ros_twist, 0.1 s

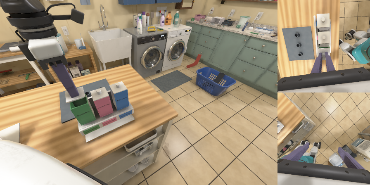R 358 -256 323, 0 0 -100, 0 -100 0, 128. L 300 327 235, 1 1 -100, -53 -85 -2, 15. Head 23 43. Camera 146 32 468, 67 28 -68, 39 -92 0

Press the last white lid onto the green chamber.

right_twist: {linear: {x: 0.000, y: 0.000, z: 0.000}, angular: {x: 0.00, y: 0.00, z: 0.00}}
right_gripper: {position: 0.128}
left_twist: {linear: {x: 0.000, y: -0.005, z: -0.011}, angular: {x: 0.00, y: 0.00, z: 0.00}}
left_gripper: {position: 0.007}
head: {pan: 0.00, tilt: 0.00}
